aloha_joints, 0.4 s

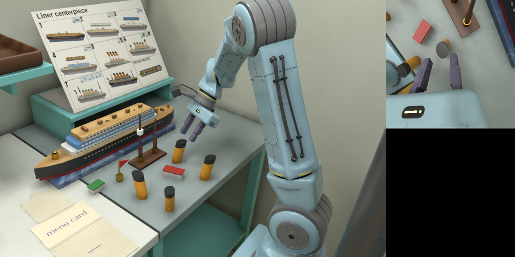R joints -6 19 -42 120 28 80 22, 448 -92 88, 20 53 -83, 94 -35 0, 37. Torso joints 334. Camera -53 577 571, 50 -71 -49, -79 -61 6
[-0.104, 0.337, -0.741, 2.086, 0.480, 1.403, 0.387, 0.51, 0.334]

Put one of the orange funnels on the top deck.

[-0.119, 0.384, -0.713, 2.130, 0.575, 1.339, 0.354, 0.52, 0.334]
